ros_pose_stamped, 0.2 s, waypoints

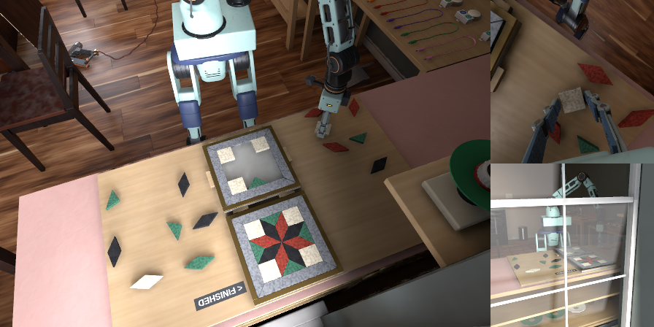R 362 354 36, 0 0 -100, -86 50 0, 59. Base. Camera 960 16 870, -51 5 -86, 16 99 -4
pose: {position: {x: 0.3625, y: 0.3544, z: 0.0365}, orientation: {x: -0.498, y: 0.867, z: 0.001, w: 0.003}}
gripper: {position: 0.0588}
base: {forward: 0.0000, left: 0.0000, turn_left: 0.000}

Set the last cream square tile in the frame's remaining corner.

pose: {position: {x: 0.3624, y: 0.3544, z: 0.0364}, orientation: {x: -0.498, y: 0.867, z: 0.001, w: 0.003}}
gripper: {position: 0.0413}
base: {forward: -0.0001, left: 0.0002, turn_left: 0.000}
